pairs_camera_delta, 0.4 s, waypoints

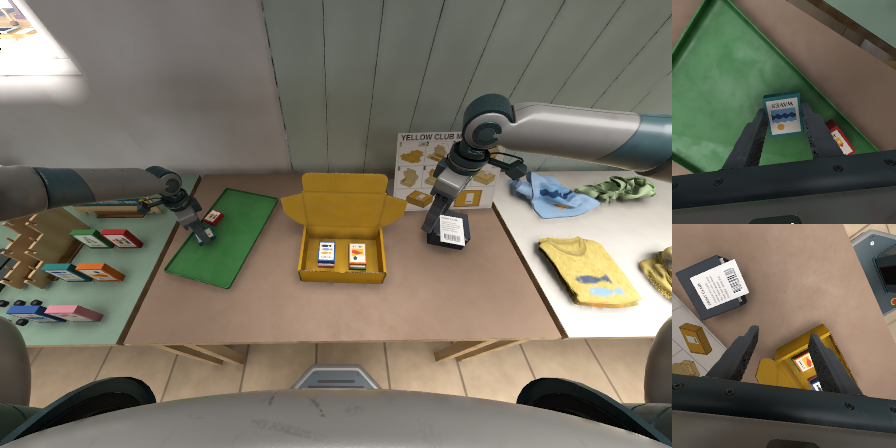R 255 -16 607, 0 60 80, -67 59 -45, 72. L -473 40 850, 0 60 80, -60 -64 48, 48. Base. Head 0 53. Camera 1546, 0 -60 -80

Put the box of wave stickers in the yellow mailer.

R: position x=+0 y=+0 z=+0 | L: position x=+10 y=-28 z=-54 rotation rx=+0.0 ry=-3.5 rz=-4.8 grip=-10 | base forward=+0 left=+0 turn_left=+0.0 | head pan=+0.1 tilt=+0.0
